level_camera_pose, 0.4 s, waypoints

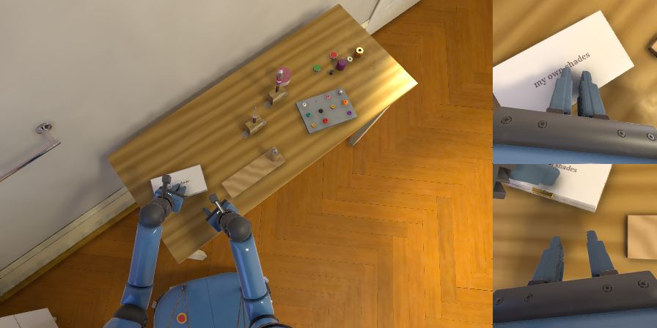R -116 1245 203, -45 79 42, 68 0 73, 34. L -232 1264 271, 22 81 54, 93 0 -37, 14. Base. Camera 2089, 1 96 28, 100 -1 0
R471811301455579542568500573034 L442816318522581554593500463014 B500500500

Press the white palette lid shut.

R471812302455579542568500573034 L442820318521583552593500462014
